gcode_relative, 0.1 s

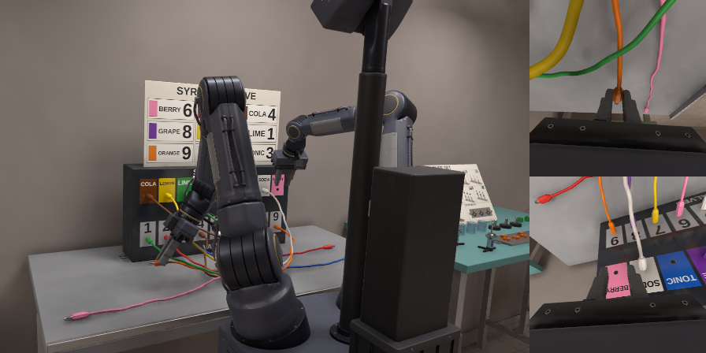R 585 -214 242, 52 -10 -85, 20 98 0, 29. L 419 258 81, 5 53 -85, -99 10 0, 14. Base. Camera -673 622 475, 85 -51 -14, -51 -86 5

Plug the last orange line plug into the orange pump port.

T1 G91 G1 X-3.9 Y-13.5 Z-2.1 A0.2 B-0.2 C-4.3 S29.5
T2 G91 G1 X1.9 Y-6.2 Z15.4 A-0.1 B0.2 C-4.2 S0.5
